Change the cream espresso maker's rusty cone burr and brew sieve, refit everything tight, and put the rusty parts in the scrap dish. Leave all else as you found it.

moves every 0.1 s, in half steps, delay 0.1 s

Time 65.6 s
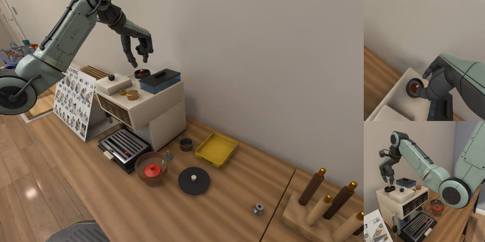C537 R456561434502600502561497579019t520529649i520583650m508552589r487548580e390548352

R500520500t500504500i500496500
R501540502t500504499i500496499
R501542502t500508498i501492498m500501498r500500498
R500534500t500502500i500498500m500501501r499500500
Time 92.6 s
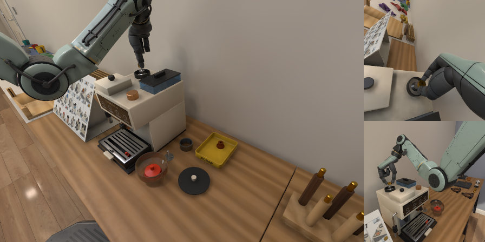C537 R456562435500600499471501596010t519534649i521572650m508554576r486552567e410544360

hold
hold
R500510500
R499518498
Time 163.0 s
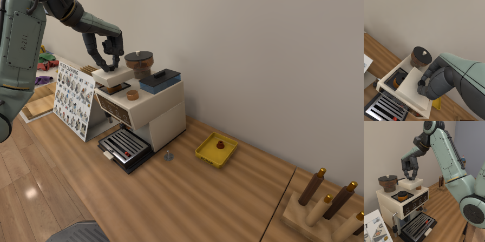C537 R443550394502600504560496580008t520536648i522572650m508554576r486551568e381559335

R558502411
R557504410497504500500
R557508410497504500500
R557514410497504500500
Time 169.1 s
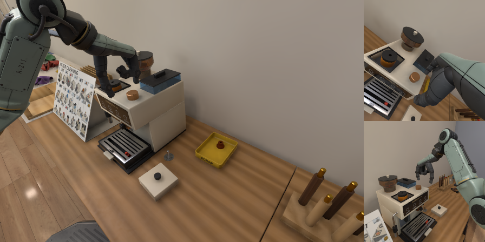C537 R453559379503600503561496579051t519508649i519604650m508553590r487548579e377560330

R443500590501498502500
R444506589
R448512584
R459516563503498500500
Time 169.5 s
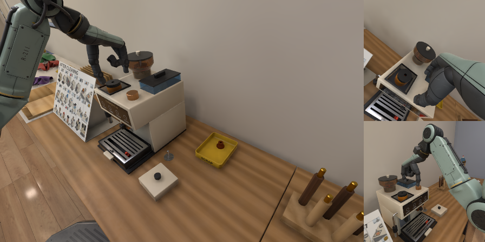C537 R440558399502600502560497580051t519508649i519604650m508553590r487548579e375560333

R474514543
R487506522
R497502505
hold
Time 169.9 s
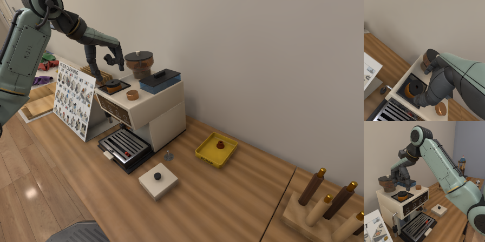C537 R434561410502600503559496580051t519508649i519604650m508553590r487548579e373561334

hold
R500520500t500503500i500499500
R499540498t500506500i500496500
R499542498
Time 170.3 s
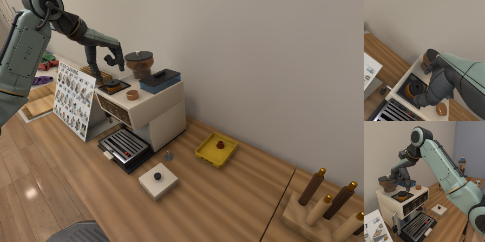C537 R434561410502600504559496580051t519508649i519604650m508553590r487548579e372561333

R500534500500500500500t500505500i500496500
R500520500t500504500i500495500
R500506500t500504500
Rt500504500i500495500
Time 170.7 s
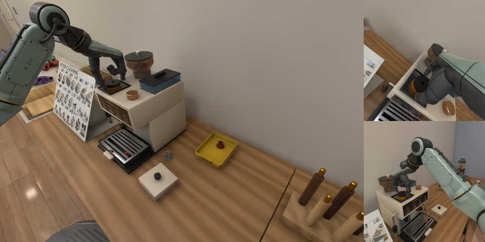C537 R434570409502600503559496580041t519515649i519598650m508553590r487548579e369561329

R500500500t500504500i500495500
Rt500504500i500495500
Rt500504500i500495500
R500502500t500504500i500495500
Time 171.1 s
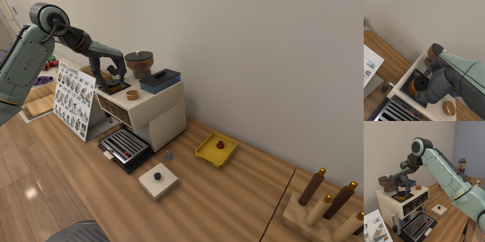C537 R434570409502600503559496580034t519520649i520592650m508553590r487548579e368561329

Rt500498500i500494500
Rt500503499i500496499
Rt501511498i501490498m500500497r500501498
Rt502520497i502484497m500500496r500500496
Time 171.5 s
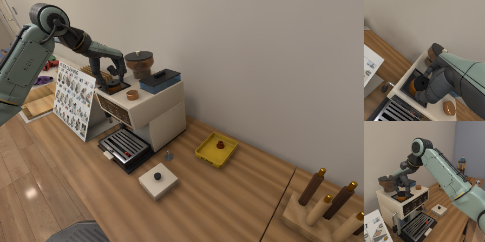C537 R434570409502600503559496580032t519520649i520589650m508553589r487548579e368561329

Rt501520497i502483497
R500500500t501520496i502481496m500500496r500500497
Rt501519497m500500496r500500497
Rm500500496r500500497
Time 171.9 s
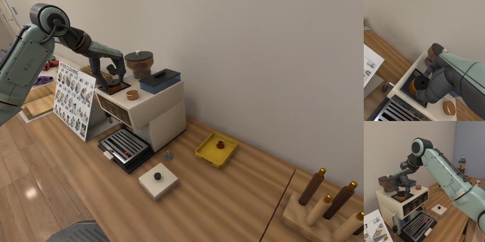C537 R434570409502600503559496580028t520523648i519588650m508553585r487548575e368561329

Ri503480496m500500496r500501497
Rm500500496r500501497
R500490500
R500478500m500501497r500501497
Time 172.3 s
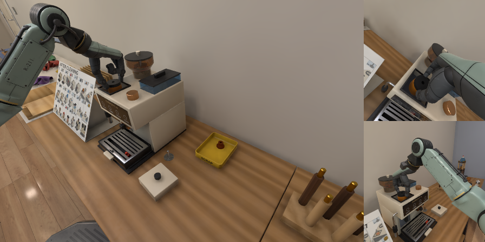C537 R434570409502600503559496580028t520523649i519588650m508553580r487549572e368561329

R500470500
R500466497
R505468485i503481496m500501499r500501498
R513470468500498500500
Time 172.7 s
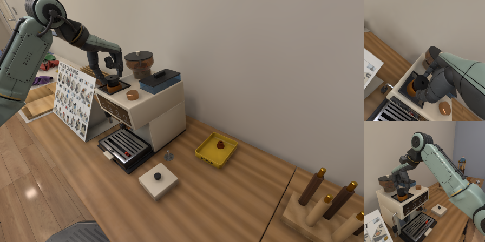C537 R434564409502600503559496580029t520523649i519588650m508554577r486550569e371561331

R524468448
R538462431500496500500
R550462423498494501500
R563466423498494501500
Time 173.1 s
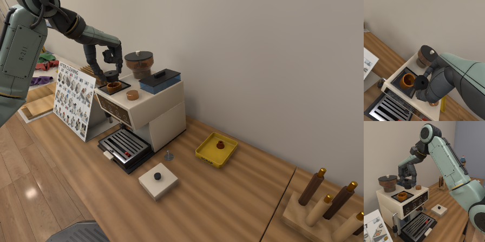C537 R439557399502600504558495581029t520523649i520588650m508555576r486551567e374561332

R575474431497494500500
R584484439497494500500
R592498454500494500500
R596514468500494500500
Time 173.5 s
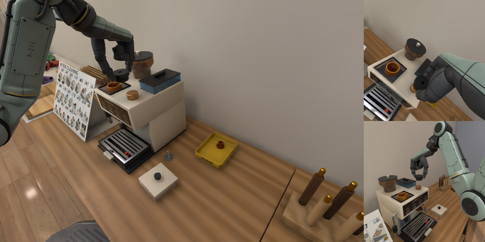C537 R455551383501600504554496584029t520523649i520588650m508555576r486551567e387558333

R594532484499494498500
R590548497499492498500
R582562510499492498500
R573574514499492498500
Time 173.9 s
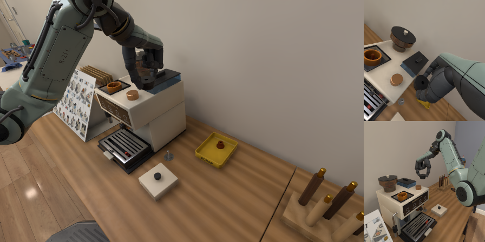C537 R475558379501600504549496587029t520523649i520588650m508555576r486551567e399555333

R562584518500492497500
R552590521500494497500
R545594522500494497500
R538596523500492497500
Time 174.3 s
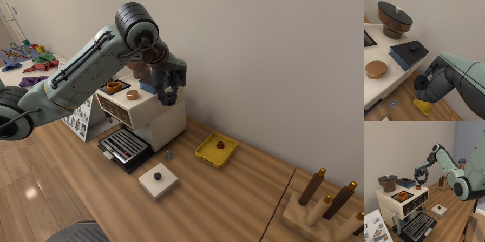C537 R490575382500600504543497590029t520523649i520588650m508555576r486551567e404553334

R531600521500492497500
R526604518500494497500
R519606516500494497500
R514606514500494497500t500519496r500501500
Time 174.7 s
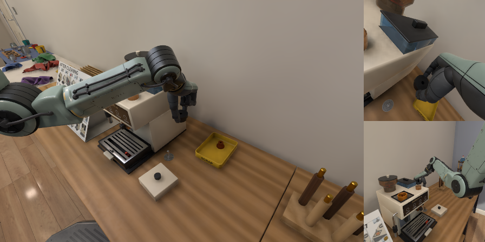C537 R497597387500600504538497592029t520523649i520588650m508555576r486551567e408551335

R509606511500496497500
R506604508500496497500
R502594506
R501576504500498497500
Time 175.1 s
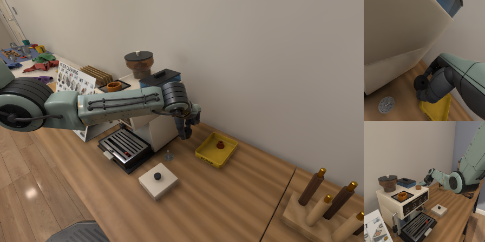C537 R500620389500600504534497594029t519523649i520588650m508555576r486552567e412549336

R497558503
R497542503
R497524503
hold
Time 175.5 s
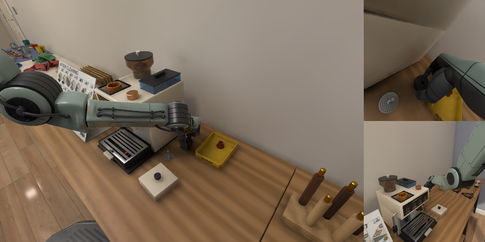C537 R500634389500600504533496594029t519523649i520588650m508555576r486552567e417546338

hold
hold
R500502500t500510499i501490499
Rt500499500i500499500
Ri500501500
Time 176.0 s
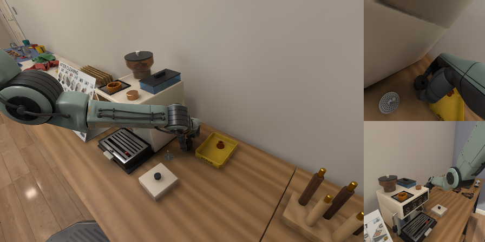C537 R500635389501600504533496594030t519523649i520588650m508555576r486552567e417546338

R499498498
R499488498t500499500i500501500
R500478500
R501474502t500495500i500505500m500500501r500500501
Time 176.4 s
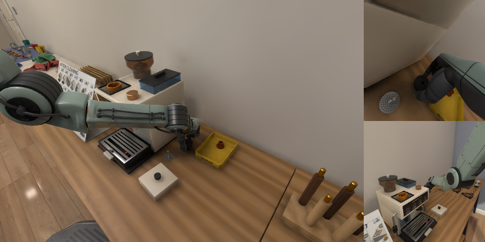C537 R500634389501600504533496594033t519521649i520590650m508555576r486552567e416546338

R498478501t500493500i500508500m500499506r500498505
R498488501m500500507r500499506
Ri500504500m500500507r500499506
Rm500500506r500499506
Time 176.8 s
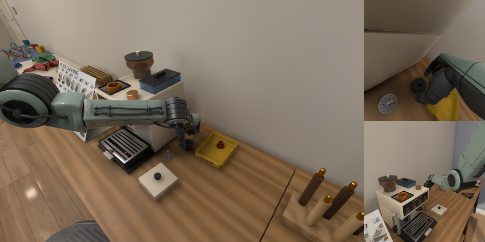C537 R500629389501600504533496594042t519515649i520597650m508554581r487550571e415548337

Rm500499505r500499505
R500494500t500503500i500498500m500499505r500498505
R500474500t500507500i500495500m500499503
R499448498500502500500t500510500i500492500
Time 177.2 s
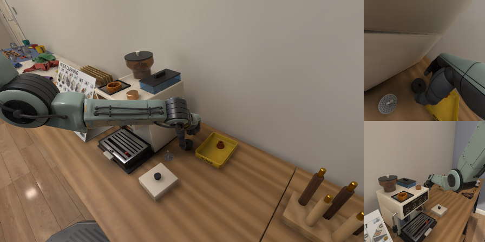C537 R500629389501600504533496594043t519514649i519598650m508553588r487549578e414548337

R496422498500504500500t500511500i500490500
R493406498500504500500t500510500i500489500
R492396496500504500500t500510500i501489500
R486394496501506502500t500509500i501489500
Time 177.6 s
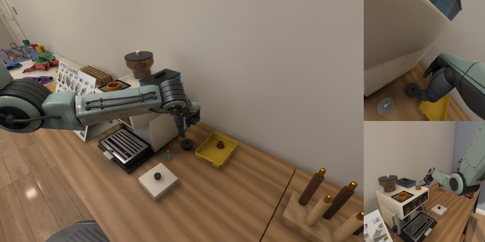C537 R500613389502600504535496593025t519526649i520587650m508552589r487548580e409550336

R483394496501508502500t500510500i501489500
R478394495500508503500t500510500i501489500
R472394495500508503500t500509500i500494500
R465396496501508502500t500504500i500496500
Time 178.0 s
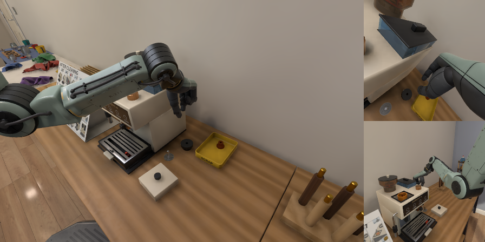C537 R497593388502600505540495592009t519536649i521575650m508552589r487548580e406552335

R455402496500508500500i500497499
R446406496500508500500t500501500i500499500
R436412499501508502500
R426422502500508503500
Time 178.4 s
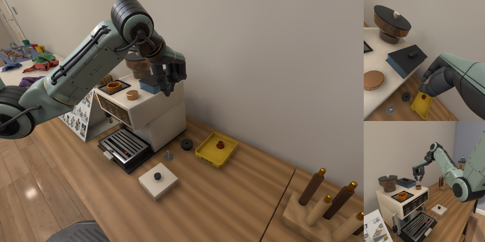C537 R487567387504600505546494588000t519542649i522569650m508552589r487548580e402554335

R413440508500508503500
R404454516501508502500
R399476526501508502500
R396494536500508503500
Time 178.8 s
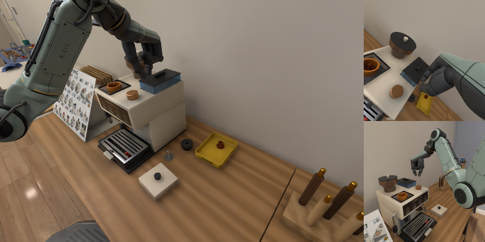C537 R468553388504600506552493585000t519543649i521570651m508552589r487548580e395556336

R400512546500506503500
R408526552501506502500
R418536554501506502500
R427538556
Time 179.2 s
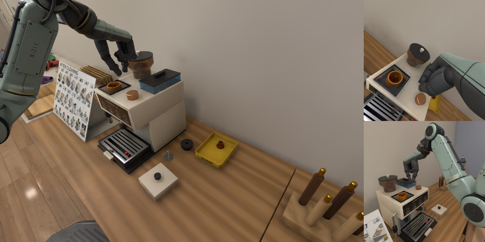C537 R447555398504600506557493582000t519543649i521570651m508552589r487548580e379560334

R446534548501502502500
R464526535
R483516520
hold
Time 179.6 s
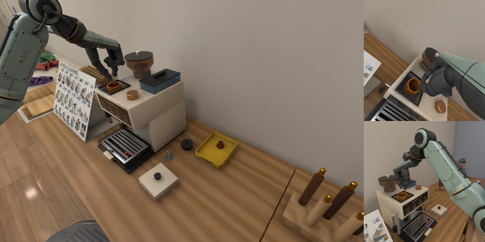C537 R434562408504600506559493580000t519543649i521570651m508552589r487548580e370561330

hold
hold
R500518500
R501536502
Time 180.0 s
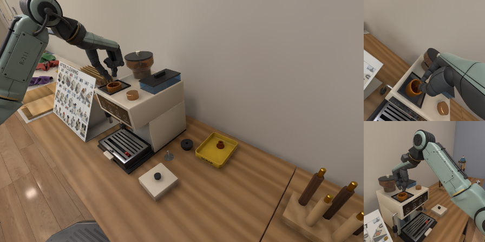C537 R433563409503600506559493580000t519543649i521570651m508552589r487548580e370561330

R501538502
R500528500
R500524500
R500520500
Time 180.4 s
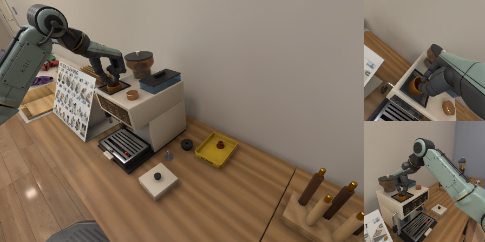C537 R434570409503600506559493580000t519543649i521570651m508552589r487548580e367561327

R500520500
R500524500t500499500
R500520500
hold
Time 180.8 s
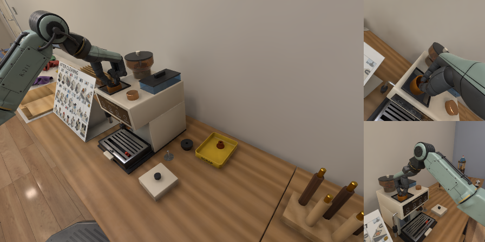C537 R434573409504600507559492580000t519545648i522568650m508552589r487548580e365561325

Rt501497501i500503500
Rt501496501
Rt500499500i500501500
Rt501504499i501495499m500500498r500500498
Rt501509497i501490497m500500496r500500496
R500518500t501511497i502488497
Ri502489496m500500496r500500496
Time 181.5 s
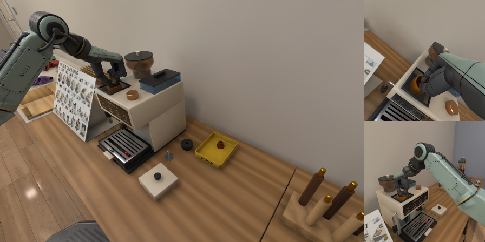C537 R434573409504600507559492580000t519546648i522567650m508553587r487548577e365561325

Rm500500496r500500497
Rm500500496r500500497
Rm500500496r500501497
hold
